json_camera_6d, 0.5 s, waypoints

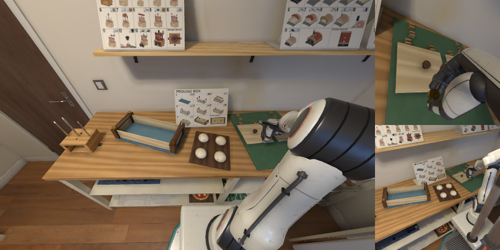R 501 83 810, 2 72 70, 43 -63 64, 20, tips 21 42 177, 33 83 178, 8 84 178, -15 61 79, -31 59 72. Base. Head 0 44. Camera 1615, 0 -72 -69
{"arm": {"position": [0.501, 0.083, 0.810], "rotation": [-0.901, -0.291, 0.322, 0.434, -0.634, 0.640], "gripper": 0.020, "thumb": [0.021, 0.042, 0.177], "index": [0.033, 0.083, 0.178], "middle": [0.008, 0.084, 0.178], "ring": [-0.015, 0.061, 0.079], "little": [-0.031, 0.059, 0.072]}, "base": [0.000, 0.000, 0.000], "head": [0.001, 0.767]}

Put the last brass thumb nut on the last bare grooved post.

{"arm": {"position": [0.319, 0.034, 0.830], "rotation": [-0.962, -0.186, 0.198, 0.272, -0.668, 0.693], "gripper": 0.005, "thumb": [0.023, 0.060, 0.172], "index": [0.032, 0.075, 0.175], "middle": [0.008, 0.075, 0.174], "ring": [-0.014, 0.061, 0.079], "little": [-0.030, 0.059, 0.072]}, "base": [0.000, 0.000, 0.000], "head": [0.002, 0.767]}
